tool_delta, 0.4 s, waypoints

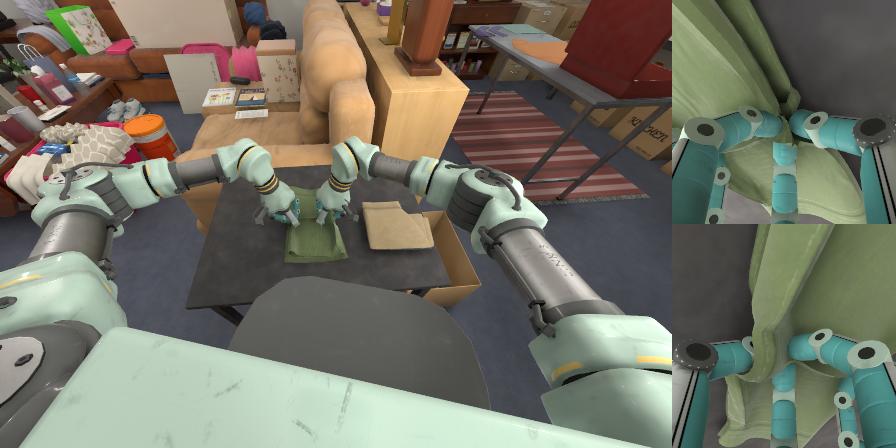R -38 548 431, -30 95 -2, -95 -31 -7, 6, tips 0 -11 142, 10 6 141, -10 6 141. L -131 547 427, 27 96 2, -96 27 -7, 4, tips 0 12 142, 8 -4 141, -8 -4 141. Base. Camera 562, 0 80 60, 100 0 0

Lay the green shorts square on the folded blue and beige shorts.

R500502503497501500494t500515493i482489489m518490489 L501496503506501500496t500487494i483509489m517509489 B500500500
